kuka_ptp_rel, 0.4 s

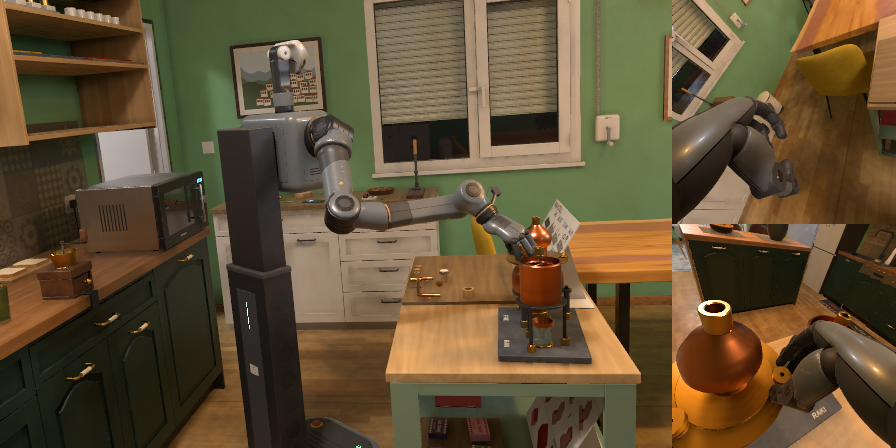R joints -34 34 32 106 11 -63 93, 277 -718 1004, 40 -8 -91, -20 -98 0, 26, tips 17 26 123, 26 69 125, 6 69 125, -13 40 66. L joints 10 38 10 126 39 -97 13, 521 351 1167, 0 0 -100, -100 9 0, 17, tips 17 -23 108, 26 -69 109, 6 -44 75, -13 -40 67. Torso joints 810. Base. Camera -1166 -1654 1464, 63 75 -20, 75 -65 -8

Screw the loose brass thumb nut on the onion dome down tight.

R: PTP_REL {A1 -13.07, A2 15.13, A3 2.47, A4 -6.69, A5 45.06, A6 23.09, A7 -42.82}
R: GRIP(26.9)
R: SET_middle({middle_x 0.0, middle_y -1.2, middle_z 0.0})
R: SET_ring({ring_x 0.0, ring_y 0.0, ring_z 1.1})
L: PTP_REL {A1 -0.20, A2 -0.05, A3 0.11, A4 0.05, A5 0.01, A6 0.11, A7 -0.11}
SET_base({forward -0.1, left 0.0, turn_left -0.04})
